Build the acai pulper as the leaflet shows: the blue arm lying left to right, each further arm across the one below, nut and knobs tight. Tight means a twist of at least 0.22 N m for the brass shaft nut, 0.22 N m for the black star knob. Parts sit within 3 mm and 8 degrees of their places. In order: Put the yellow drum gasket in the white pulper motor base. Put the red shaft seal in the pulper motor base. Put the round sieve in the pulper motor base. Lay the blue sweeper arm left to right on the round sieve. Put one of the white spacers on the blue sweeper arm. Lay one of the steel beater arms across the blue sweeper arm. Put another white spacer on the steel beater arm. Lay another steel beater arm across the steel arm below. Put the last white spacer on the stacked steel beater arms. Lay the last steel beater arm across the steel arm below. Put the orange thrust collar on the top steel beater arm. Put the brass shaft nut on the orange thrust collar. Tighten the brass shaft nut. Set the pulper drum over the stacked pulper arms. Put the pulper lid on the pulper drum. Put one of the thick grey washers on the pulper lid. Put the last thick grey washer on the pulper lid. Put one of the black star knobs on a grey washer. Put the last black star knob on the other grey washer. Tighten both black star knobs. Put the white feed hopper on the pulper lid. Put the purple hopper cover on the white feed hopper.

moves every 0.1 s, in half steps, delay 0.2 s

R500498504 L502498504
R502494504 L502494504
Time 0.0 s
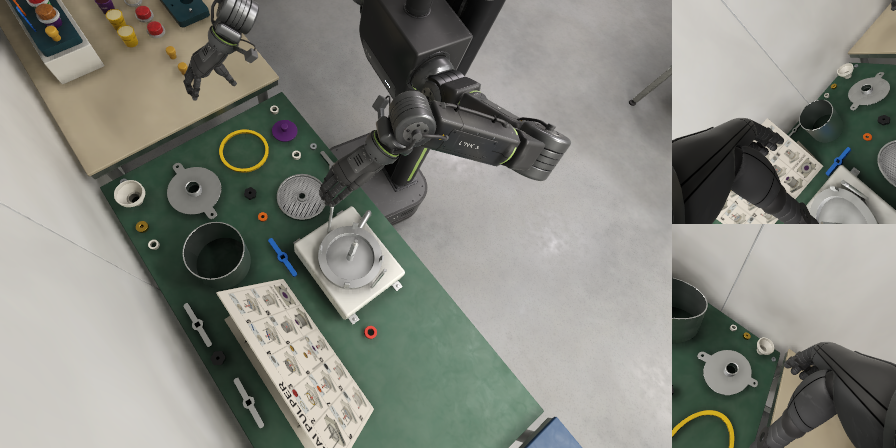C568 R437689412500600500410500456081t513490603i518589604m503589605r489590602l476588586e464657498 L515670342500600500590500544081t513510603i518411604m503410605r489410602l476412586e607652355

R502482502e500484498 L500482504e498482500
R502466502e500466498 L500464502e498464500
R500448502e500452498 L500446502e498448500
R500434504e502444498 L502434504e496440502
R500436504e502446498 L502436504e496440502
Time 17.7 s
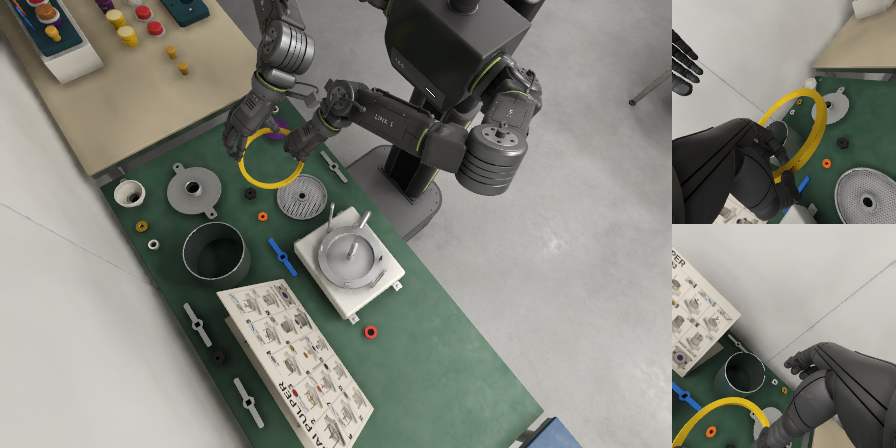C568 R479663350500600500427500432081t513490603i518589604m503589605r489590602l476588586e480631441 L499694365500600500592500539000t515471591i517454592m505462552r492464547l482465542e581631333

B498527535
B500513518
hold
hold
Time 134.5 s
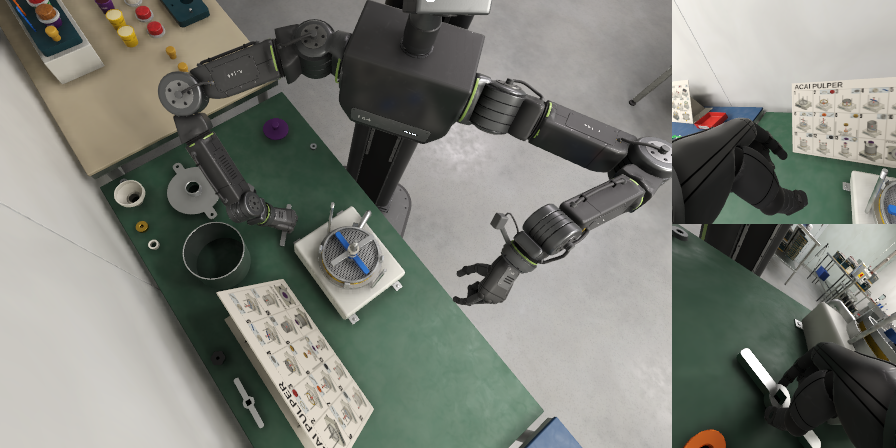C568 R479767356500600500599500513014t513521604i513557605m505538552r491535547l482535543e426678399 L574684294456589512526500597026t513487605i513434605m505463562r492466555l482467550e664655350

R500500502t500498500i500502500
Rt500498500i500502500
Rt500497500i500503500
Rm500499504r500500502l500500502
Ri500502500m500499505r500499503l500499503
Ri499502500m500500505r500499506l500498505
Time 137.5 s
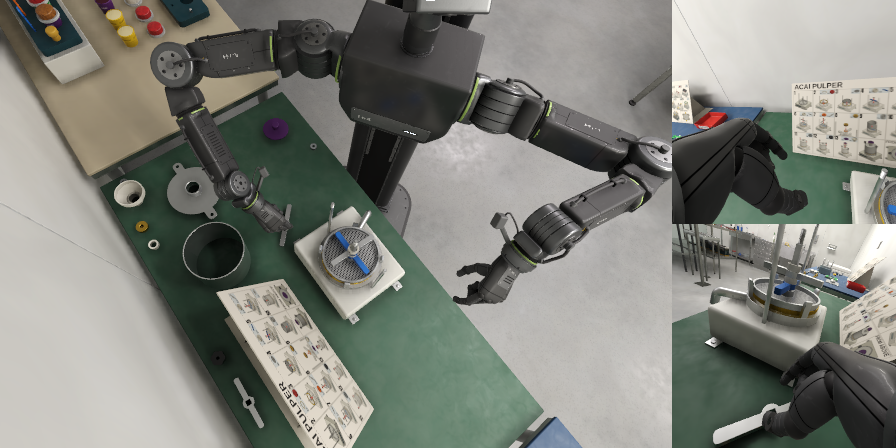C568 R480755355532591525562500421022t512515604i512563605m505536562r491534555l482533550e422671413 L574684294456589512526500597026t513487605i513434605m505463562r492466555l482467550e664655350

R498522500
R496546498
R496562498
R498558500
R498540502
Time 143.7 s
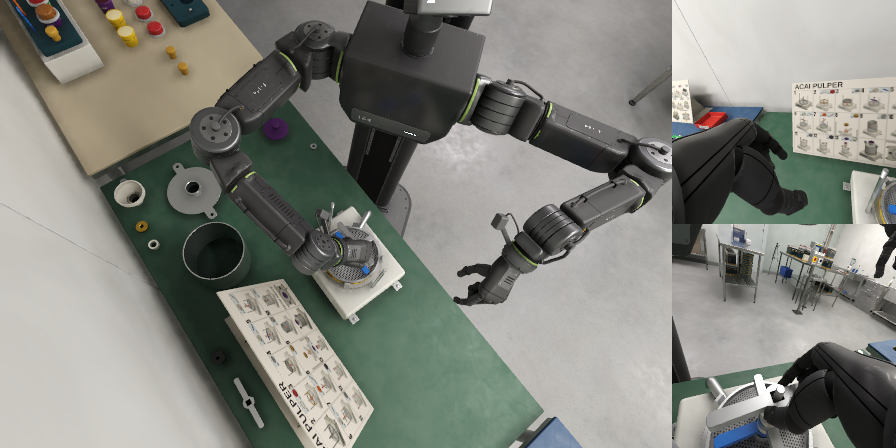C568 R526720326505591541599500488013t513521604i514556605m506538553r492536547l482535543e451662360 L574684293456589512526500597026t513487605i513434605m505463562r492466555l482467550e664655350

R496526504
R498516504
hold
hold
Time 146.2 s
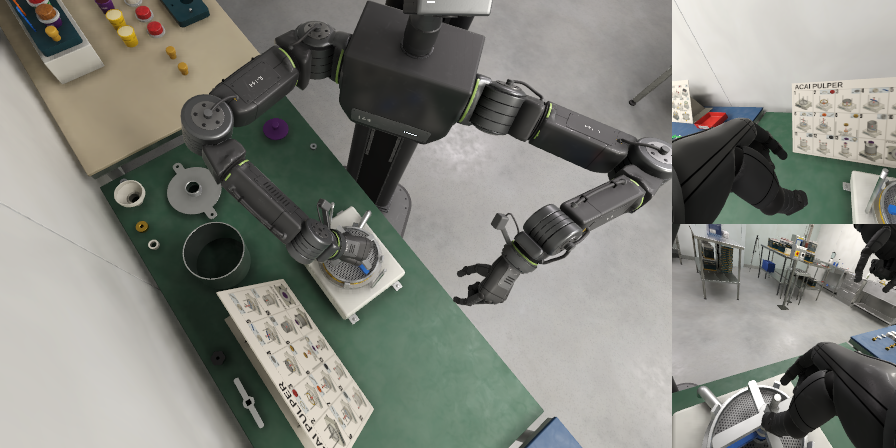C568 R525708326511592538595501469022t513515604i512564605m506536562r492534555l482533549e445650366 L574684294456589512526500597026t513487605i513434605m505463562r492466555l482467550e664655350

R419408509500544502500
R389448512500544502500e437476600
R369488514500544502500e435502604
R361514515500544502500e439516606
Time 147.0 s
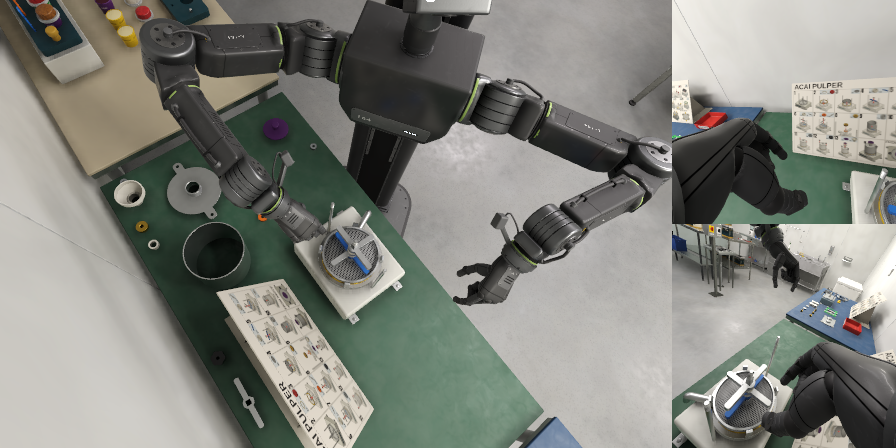C568 R497690328526592528569502427022t513515604i512564605m506536562r492534555l482533549e429642394 L574684294456589512526500597026t513487605i513434605m505463562r492466555l482467550e664655350

R361538515500544504500
R363544514500544504500e485536578
R365552516501544506500e490534569
R369558516499544506500e494534565
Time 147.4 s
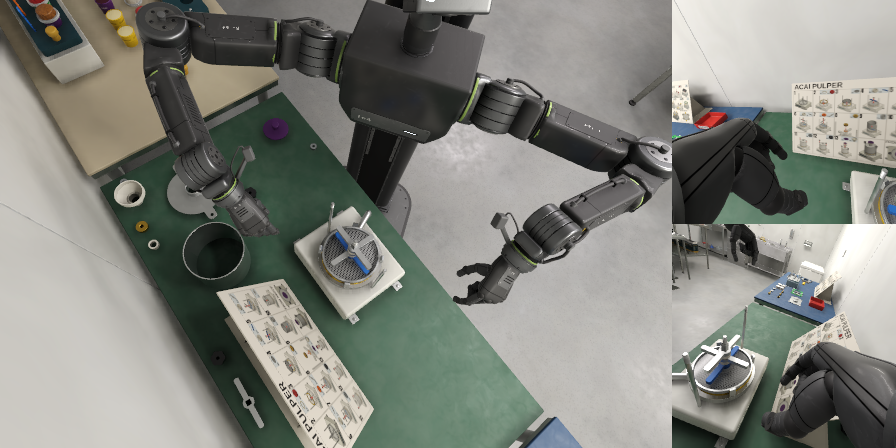C568 R473695330532593520548502412022t513515604i512564605m506536562r492534555l482533549e423649411 L574684294456589512526500597026t513487605i513434605m505463562r492466555l482467550e664655350

R373566513499544506500e497536551
R377574513498544504500e498536544
R381580515500544504500e499534534
R383584515500544504500
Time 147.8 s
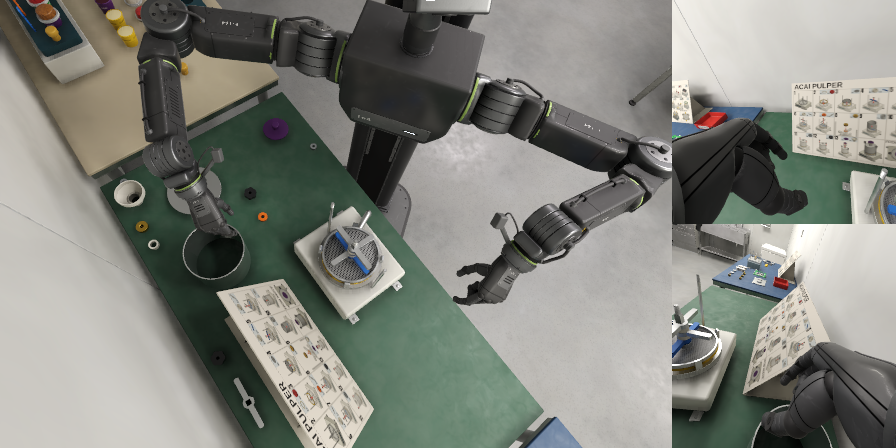C568 R451704332534593510523502403022t513515604i512564605m506536562r492534555l482533549e421655423 L574684294456589512526500597026t513487605i513434605m505463562r492466555l482467550e664655350

R385586514501544506500
R385588514501544506500
R385588514499544506500
R385588514499544506500
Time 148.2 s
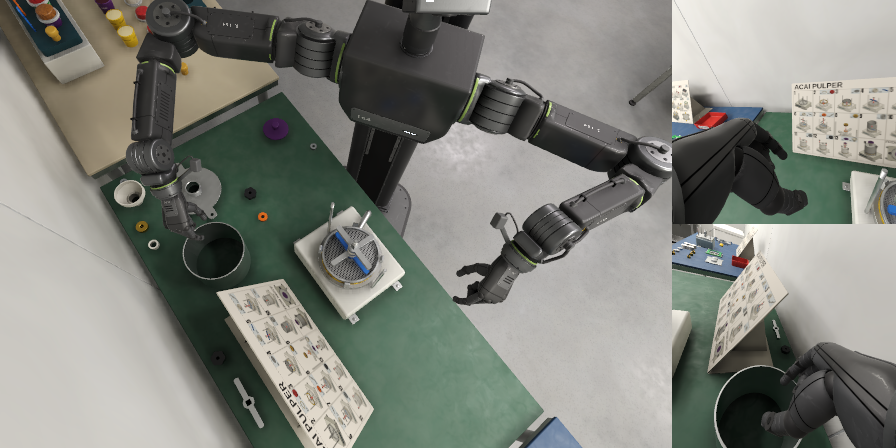C568 R428720333535594500494502400022t513515604i512564605m506536562r492534555l482533549e421661429 L574684294456589512526500597026t513487605i513434605m505463562r492466555l482467550e664655350

R387588514499544506500
R387588514501546506500
R387588514501546506500
R389590514501544506500
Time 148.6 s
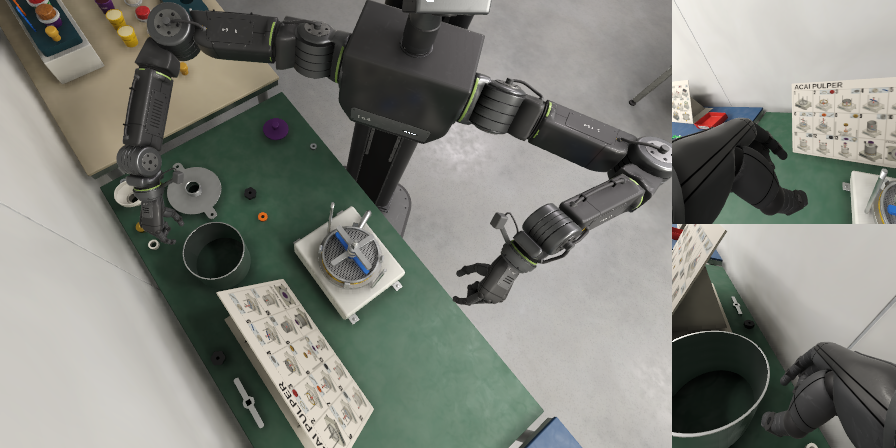C568 R411732335533594492471502404022t513515604i512564605m506536563r492534555l482533549e421663427 L574684294456589511526500597026t513487605i513434605m505463562r492466555l482467550e664655350

R403586513501540506500
R425582511501536506500
R451564508500526504500
R474540504
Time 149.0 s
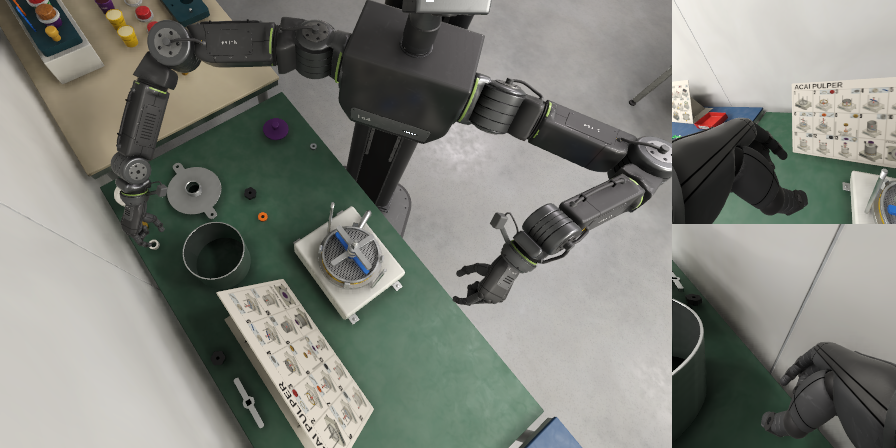C568 R393747336528595484448501415022t513515604i512564605m506536563r492534555l482533549e421668420 L574684294456589511526500597026t513487605i513434605m505463562r492466555l482467550e664655350

R490518503500506504500
hold
hold
hold
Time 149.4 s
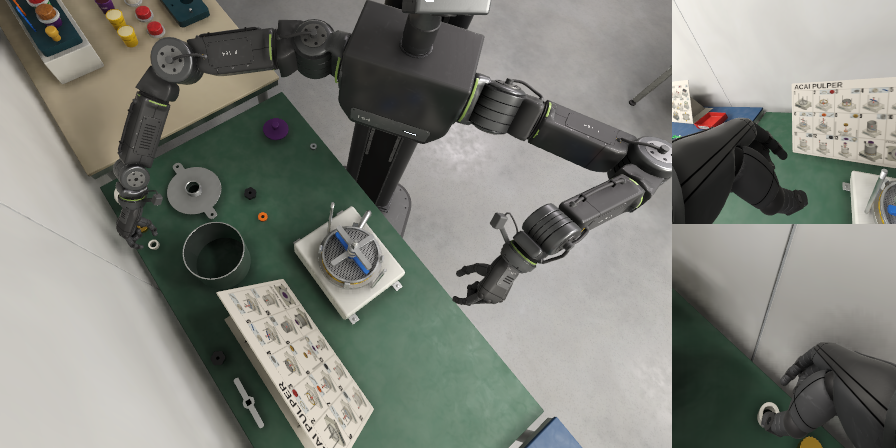C568 R386755337525595481438500421022t513515604i512564605m506536563r492534555l482533549e422672416 L574684294456589512526500597026t513487605i513434605m505463562r492466555l482467550e664655350

R502498502500500500500
hold
R500504502t500501500
R500514502
R498526504
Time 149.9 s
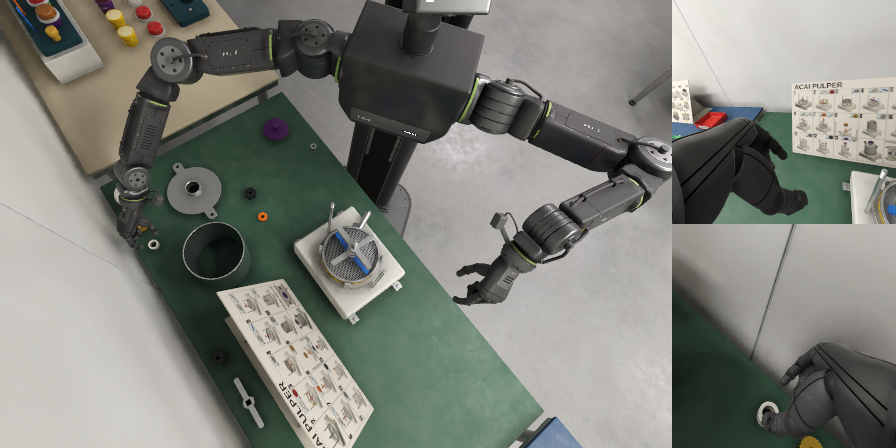C568 R386755337524595481438500421022t513515605i512564605m506536563r492534555l482533549e422672416 L574684294456589512526500597026t513487605i513434605m505463562r492466555l482467550e664655350

R499536506
R499538506
R500536504
R502532502
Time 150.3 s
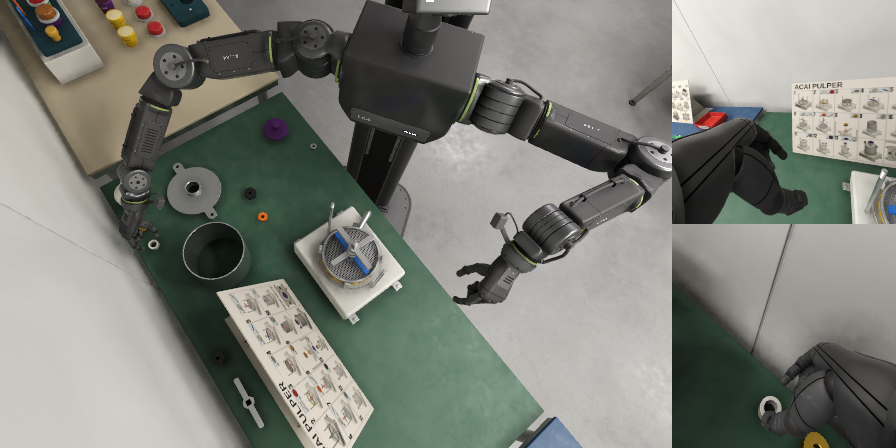C568 R385761338525595481438500421022t513516605i512564605m506536563r492534555l482533549e422676414 L574684294456589512526500597026t513487605i513434605m505463562r492466555l482467550e664655350

R502528502
R502520502
hold
hold
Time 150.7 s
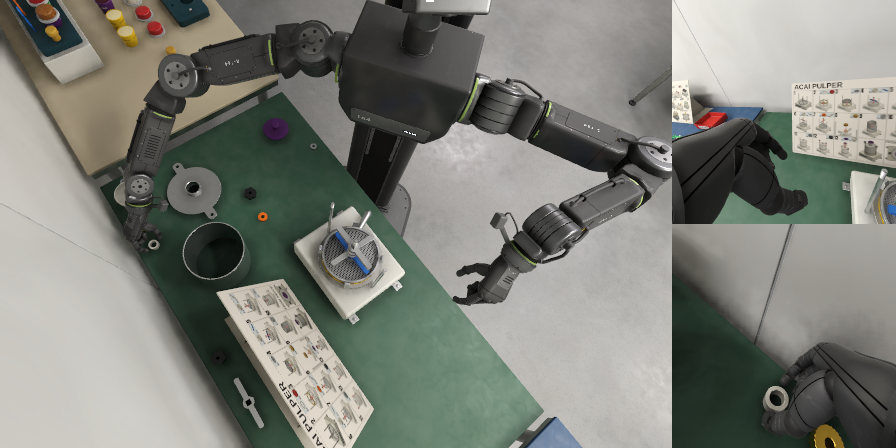C568 R385766338525595481438500421022t513516605i512564605m506536563r492534555l482533549e423680413 L574684294456589512526500597026t513487605i513434605m505463562r492466555l482467550e664655350

hold
Ri501500500
hold
Rt500505500i501494500l501499501
Ri500495500
Ri500495500
Rt499505500i499495500
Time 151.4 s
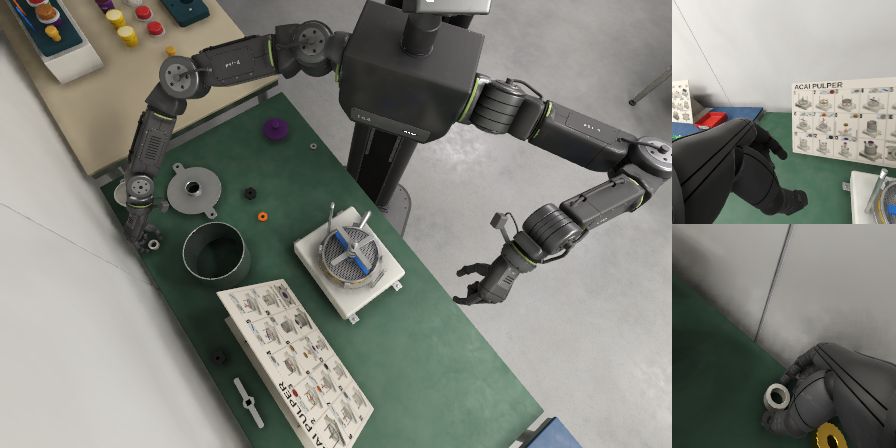C568 R385767338524595481438500421019t513517605i513561605m506536563r492534555l482533550e424681413 L574684294456589512526500597026t513487605i513434605m505463562r492466555l482467550e664655350

Ri499495500
Rt500505500i500494500
R500488500t500504499i501495499m500500499
R500466500t501509497i502490497m500500498r500500498l500500498
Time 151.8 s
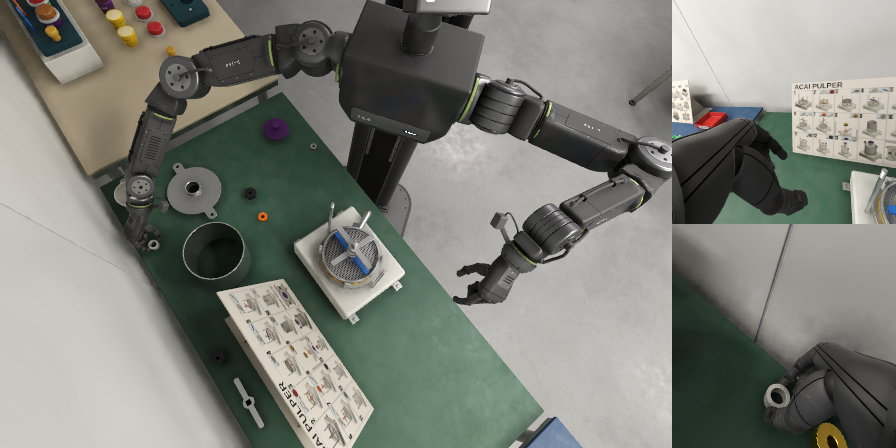C568 R385766338524595481438500421014t513521605i512558606m506536563r492534556l482532550e424681413 L574684294456589512526500597026t513487605i513434605m505463562r492466555l482467550e664655350

R500432500t501512497i502488496m500500497
R500402502t501507498i501493498r500500497l501500498
R506380501i500495499m500500497l501500498
R512368501t501508498i501493498m500500497r500500498
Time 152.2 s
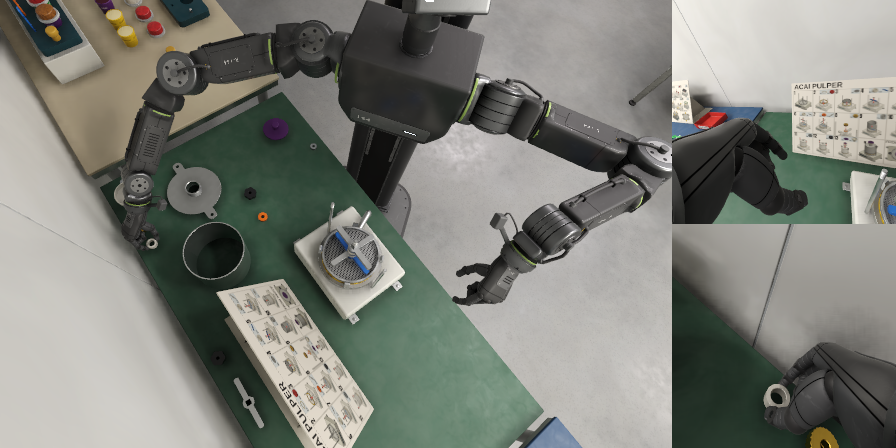C568 R385760337524595481438500421012t513521604i513556605m506536560r492534554l482533549e422674416 L574684294456589512526500597026t513487605i513434605m505463562r492466555l482467550e664655350

R528370496t500509498i501492498r500500498l500500498
R551378487t500510498i501490497m500500497r500500498l500500498
R578398479500496500500t500512497i501489497r500500498
R602420471500494500500t501513496i502487496m500500497r500500498l500500498
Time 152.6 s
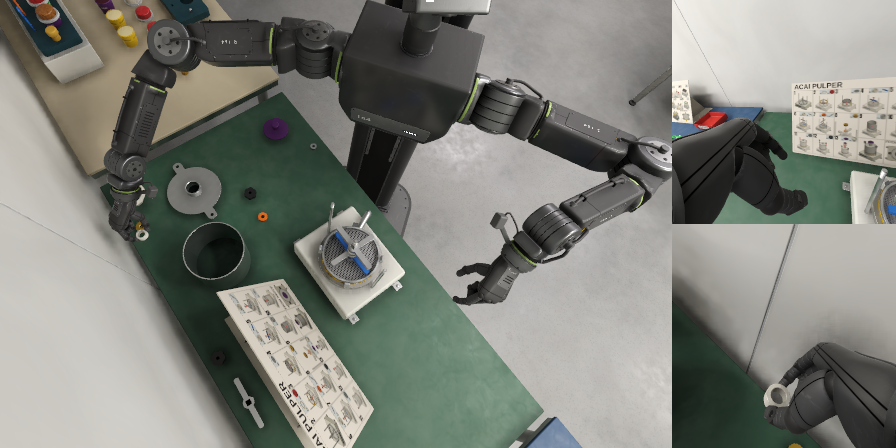C568 R387741337524595481438500421012t513522604i513556605m506536557r492534552l483533547e421665423 L574684294456589512526500597026t513487605i513434605m505463562r492466555l482467550e664655350

R617442465500492500500t501513497r500500498l500501498
R627456462500492498500m500501498r500500498
R631466460500492498500r500501498
R631470462500492498500
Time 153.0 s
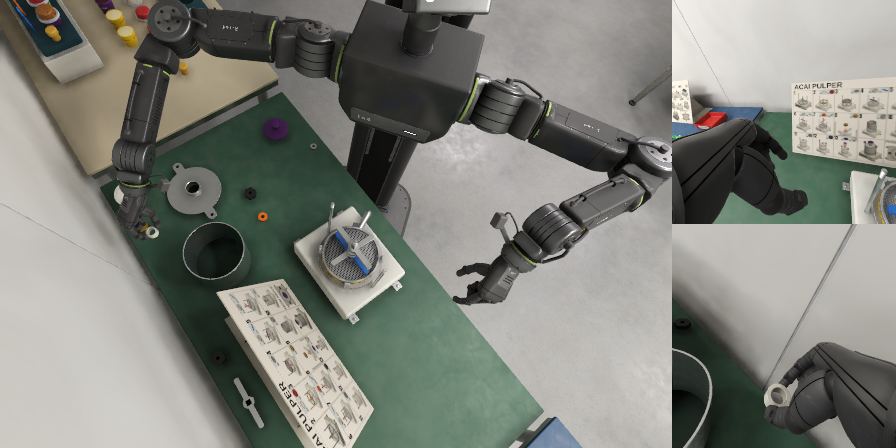C568 R402727333524595482440500420012t513522604i513556605m506536554r492534549l482533544e421662429 L574684294456589512526500597026t513487605i513434605m505463562r492466555l482467550e664655350

R631472464500492500500
R632472468500492500500
R634472474498492500500
R635472480498492498500r499501499l500501499
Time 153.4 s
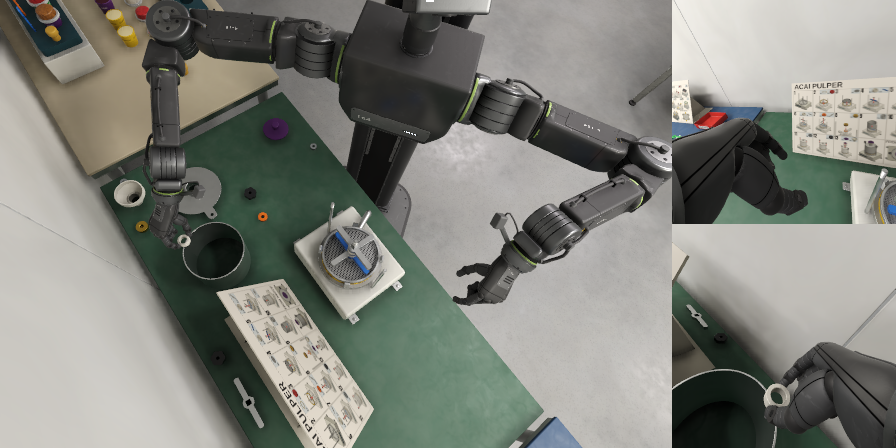C568 R427721325525595483444500417012t513522604i513556605m506537553r492535548l482534544e421660424 L574684294456589512526500597026t513487605i513434605m505463562r492466555l482467550e664655350

R635474488500492498500
R634476496500492498500
R635478502500492500500e506484437
R635480508500492500500e508478433
